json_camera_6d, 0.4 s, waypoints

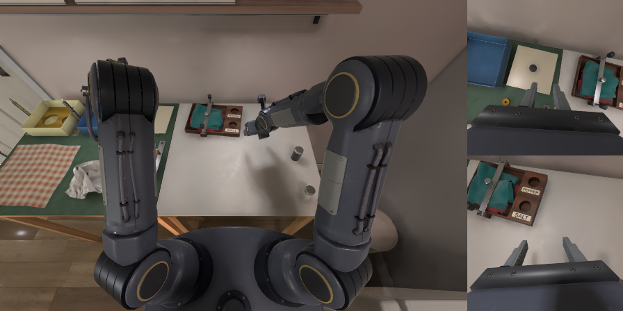R 89 -101 787, -13 6 99, 96 -23 14, 72. L -359 -218 768, -4 6 100, 100 -8 4, 32. Base. Head 0 57. Camera 717, 0 -54 -84
{"right": {"position": [0.089, -0.101, 0.787], "rotation": [-0.232, -0.972, 0.031, 0.964, -0.225, 0.142], "gripper": 0.072}, "left": {"position": [-0.359, -0.218, 0.768], "rotation": [-0.081, -0.995, 0.053, 0.996, -0.079, 0.044], "gripper": 0.032}, "base": [0.000, 0.000, 0.000], "head": [-0.001, 0.994]}

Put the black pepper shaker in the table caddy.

{"right": {"position": [0.189, -0.070, 0.779], "rotation": [-0.229, -0.973, 0.036, 0.965, -0.222, 0.143], "gripper": 0.072}, "left": {"position": [-0.360, -0.218, 0.769], "rotation": [-0.082, -0.995, 0.053, 0.996, -0.079, 0.044], "gripper": 0.032}, "base": [0.000, 0.000, 0.000], "head": [0.001, 0.993]}
